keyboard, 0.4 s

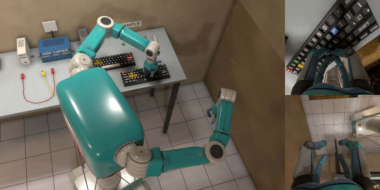R 443 1260 701, 1 100 0, -85 1 53, 44, tips 0 -29 123, 29 0 124, 0 29 123, -29 0 123. L 107 1333 1046, 1 100 -1, 96 -1 26, 16, tips 0 15 122, 14 0 122, 0 -14 122, -14 0 123. Base. Camera 2194, 4 83 55, 100 -5 0

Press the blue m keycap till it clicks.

L> d1 w1 x4 thumb 0 -4 0 index -4 0 0 middle 0 4 0 ring 4 0 0
